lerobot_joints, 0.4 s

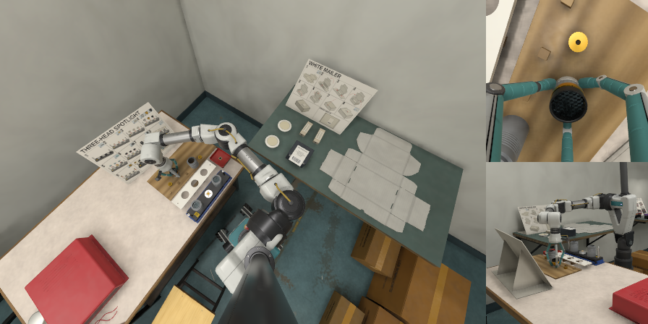R joints 94 12 -93 64 -92 85 -135, 635 47 20, 0 0 -100, 99 13 0, 37, tips 0 -24 198, 21 13 199, -21 13 199. Torso joints 250. Base. Camera 133 -43 987, 25 -25 -93, -70 -71 0
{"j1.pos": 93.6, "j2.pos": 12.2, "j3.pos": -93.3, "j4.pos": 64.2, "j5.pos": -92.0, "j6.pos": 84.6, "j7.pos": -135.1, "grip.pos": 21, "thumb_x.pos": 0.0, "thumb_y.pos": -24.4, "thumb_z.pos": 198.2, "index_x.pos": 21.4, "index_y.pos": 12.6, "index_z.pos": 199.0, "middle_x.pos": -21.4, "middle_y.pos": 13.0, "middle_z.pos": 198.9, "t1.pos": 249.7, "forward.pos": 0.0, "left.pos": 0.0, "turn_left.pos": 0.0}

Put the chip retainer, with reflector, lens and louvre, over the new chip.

{"j1.pos": 98.3, "j2.pos": 16.2, "j3.pos": -91.1, "j4.pos": 73.9, "j5.pos": -89.2, "j6.pos": 89.4, "j7.pos": -130.1, "grip.pos": 13, "thumb_x.pos": 0.0, "thumb_y.pos": -11.1, "thumb_z.pos": 194.7, "index_x.pos": 2.0, "index_y.pos": 0.9, "index_z.pos": 192.2, "middle_x.pos": -2.6, "middle_y.pos": 1.1, "middle_z.pos": 192.2, "t1.pos": 249.8, "forward.pos": 0.0, "left.pos": -0.1, "turn_left.pos": 0.0}
